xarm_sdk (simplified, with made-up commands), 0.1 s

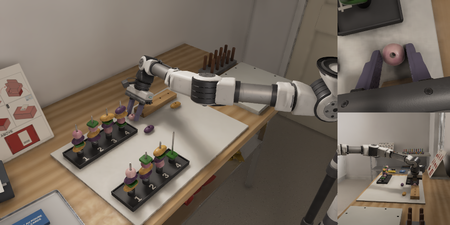R 913 35 850, 9 42 -90, 98 -21 0, 37. Base. Camera 304 924 1643, 36 -73 -58, -88 -47 5
arm.set_servo_cartesian([913.3, 34.8, 849.6, -179.9, -25.4, 77.9])
arm.set_gripper_position(285)
base.move(0.0, 0.0, 0.0)

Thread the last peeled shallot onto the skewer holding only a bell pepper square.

arm.set_servo_cartesian([913.3, 34.7, 849.5, -179.9, -25.3, 78.0])
arm.set_gripper_position(262)
base.move(0.0, 0.1, 0.0)
